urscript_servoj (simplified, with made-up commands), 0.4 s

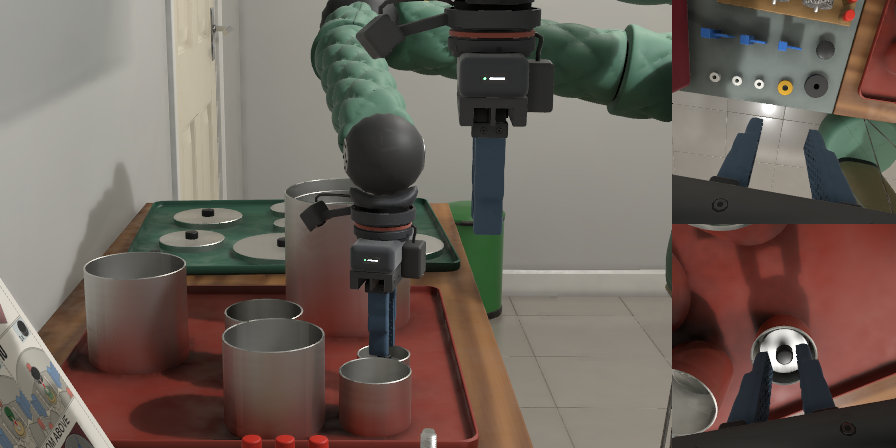R joints 101 -1 -100 102 -82 78 -69, 548 296 59, 0 0 -100, -17 -99 0, 22. L joints 43 113 -29 120 113 -95 18, 451 636 287, 0 0 -100, 1 -100 0, 38. Torso joints 487. Base. Camera 486 1470 479, 9 -97 -24, -100 -9 0
right: servoj([1.7618, -0.0172, -1.7466, 1.7866, -1.4279, 1.3551, -1.2027])
right: rq_move(203)
left: servoj([0.7526, 1.9740, -0.5047, 2.1018, 1.9643, -1.6567, 0.3139])
left: rq_move(167)
set_torso([0.487])
set_base([0.000, 0.000, 0.0000])

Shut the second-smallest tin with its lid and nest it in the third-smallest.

right: servoj([1.8446, 0.0393, -1.6623, 1.7837, -1.3260, 1.4356, -1.2507])
right: rq_move(179)
set_base([0.000, 0.000, 0.0002])
